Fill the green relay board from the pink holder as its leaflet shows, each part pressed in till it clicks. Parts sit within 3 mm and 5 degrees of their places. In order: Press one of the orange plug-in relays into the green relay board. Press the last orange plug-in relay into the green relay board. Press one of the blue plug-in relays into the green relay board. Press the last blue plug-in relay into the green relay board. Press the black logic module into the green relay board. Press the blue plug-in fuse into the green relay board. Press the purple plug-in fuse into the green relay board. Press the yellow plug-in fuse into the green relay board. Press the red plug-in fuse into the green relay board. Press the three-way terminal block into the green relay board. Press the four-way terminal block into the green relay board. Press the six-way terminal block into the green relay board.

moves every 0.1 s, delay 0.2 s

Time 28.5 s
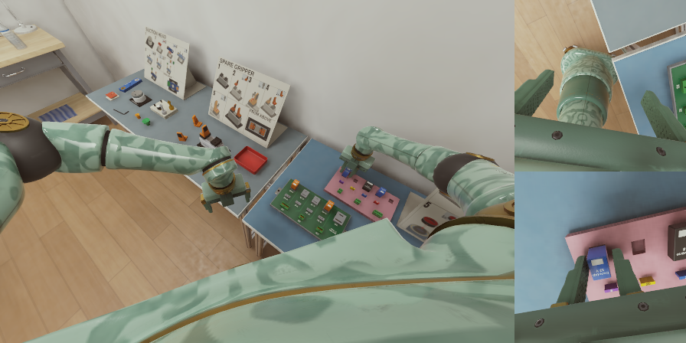C556 R598670361501600501576500435031e603579298 L476641310499600500596501529110e418548290

hold
R500498500
R500493500
R499487499500497500500
R496478496500486500500
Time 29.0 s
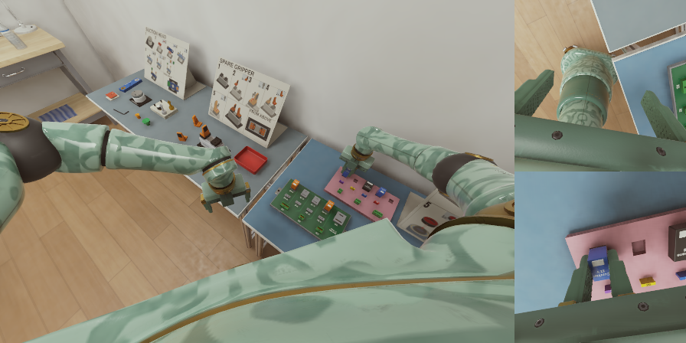C556 R598670361501600501576500435020e602579298 L476641310499600500596501529110e418548290

R491473492500473500500
R486479487500463501500
R483489484500457501500
R480495483500455500500
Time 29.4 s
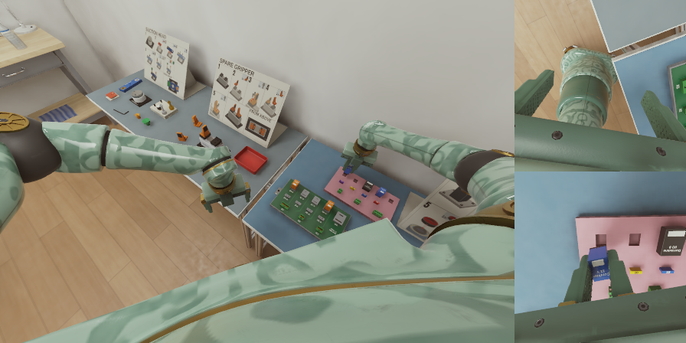C556 R596660360502600502591499459020e609574296 L476641310499600500596501529110e418548290

R479498482500455500500
R479500482499455500500
R479500482499455500500
R479500482500455500500
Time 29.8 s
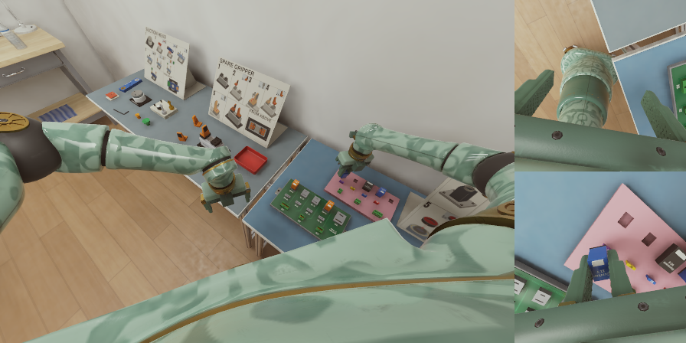C556 R587658352500600503597499526020e613571292 L476641310499600500596501529110e418548290

R480499483500456500500
R480500482500456500500
R480500482500455500500
R480501482500455500500
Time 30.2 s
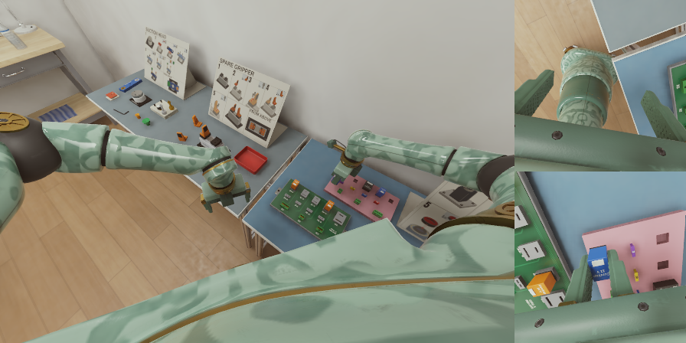C556 R579658346500600502565498576020e614571291 L476641310499600500596501529110e418548290

R480501483500456500500
R479502482499456500500e497501503
R479502483500455500500
R480504483500455500500
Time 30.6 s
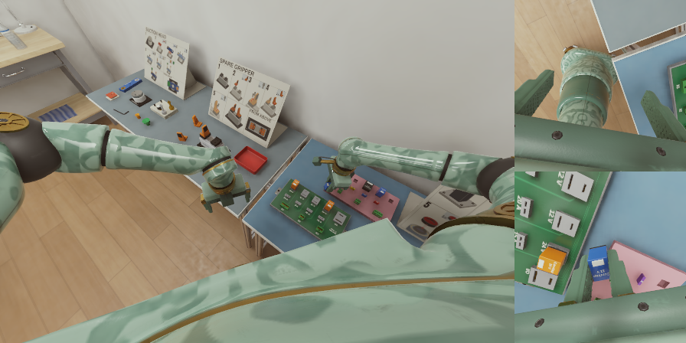C556 R570659338500600502503498600020e614572290 L476641310499600500596501529110e418548290

R481505483500457499500
R485506487500464499500
R490507492500474500500
R495505495500486500500
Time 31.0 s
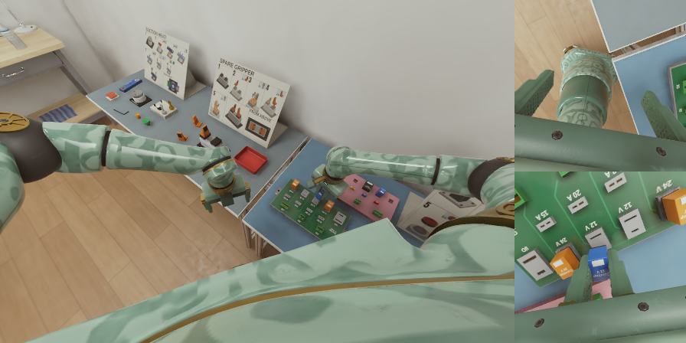C556 R561661331500600501440500580020e612574292 L476641310499600500596501529110e418548290

R499501498500495500500
hold
hold
R500502501
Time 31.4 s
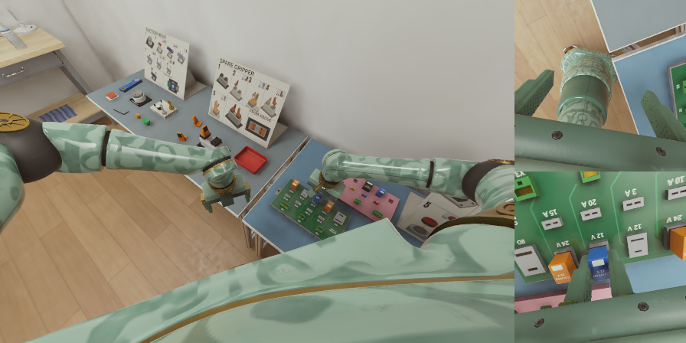C556 R559663329501600501422500562020e611575292 L476641310499600500596501529110e418548290

R500504501
R500504500
R500504500
R500506499
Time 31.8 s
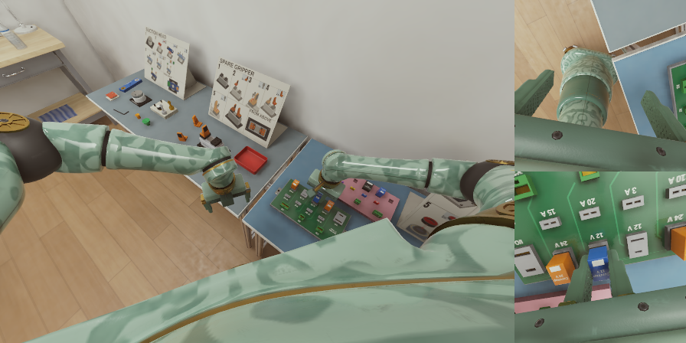C556 R559664329501600501422500563020e611576292 L476641310499600500596501529110e418548290

R500508499
R500511499
R500513499
R500512499
